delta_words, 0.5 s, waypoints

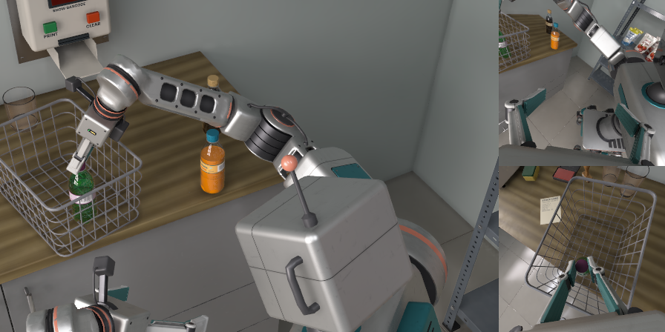R -321 1066 1218, -44 89 13, 29 0 96, 26. L -102 998 781, 46 58 67, 87 -14 -48, 144. Camera 1243, 2 66 75, 100 -4 0

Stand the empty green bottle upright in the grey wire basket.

R down 2 open 40 L right 0
